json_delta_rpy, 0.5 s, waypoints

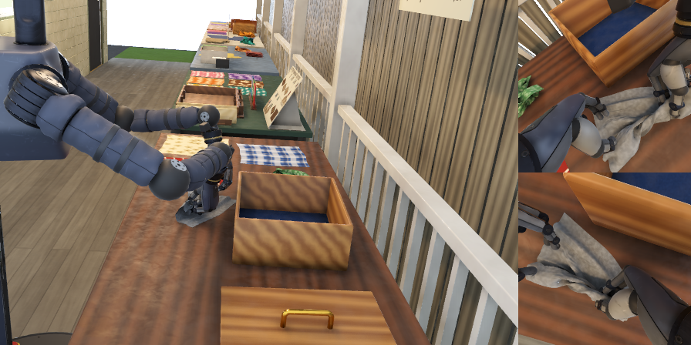R 469 32 34, -60 58 -55, 51 -25 -82, 0, tips 18 38 125, 24 52 126, 5 45 123, -11 43 56, -22 42 51. L 557 140 57, -40 -3 -91, -82 45 35, 40, tips 15 -20 124, 23 -76 125, 6 -76 125, -10 -40 66, -21 -39 59. Base. Camera 152 -1453 686, 32 89 -33, 95 -31 8

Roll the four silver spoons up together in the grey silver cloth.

{"right": {"position": {"x": -0.2, "y": 0.2, "z": 0.1}, "rotation": {"roll": 0.2, "pitch": -0.1, "yaw": 0.0}, "thumb": {"thumb_x": -0.5, "thumb_y": 18.6, "thumb_z": -6.9}, "index": {"index_x": -3.1, "index_y": -12.4, "index_z": -5.3}, "middle": {"middle_x": 0.1, "middle_y": -4.2, "middle_z": -1.9}, "ring": {"ring_x": -0.2, "ring_y": 0.3, "ring_z": -0.2}, "little": {"little_x": 0.4, "little_y": 0.0, "little_z": 0.0}}, "left": {"position": {"x": 32.8, "y": -16.3, "z": -4.9}, "rotation": {"roll": -2.2, "pitch": -16.4, "yaw": -8.5}, "grip": 0.31, "thumb": {"thumb_x": -0.5, "thumb_y": -1.2, "thumb_z": 0.4}, "index": {"index_x": 0.5, "index_y": 3.7, "index_z": 0.7}, "middle": {"middle_x": 0.0, "middle_y": 4.5, "middle_z": 0.7}, "ring": {"ring_x": 0.0, "ring_y": -0.5, "ring_z": 0.4}, "little": {"little_x": 0.0, "little_y": -0.1, "little_z": -0.2}}, "base": {"forward": 0.1, "left": 0.0, "turn_left": 0.0}}
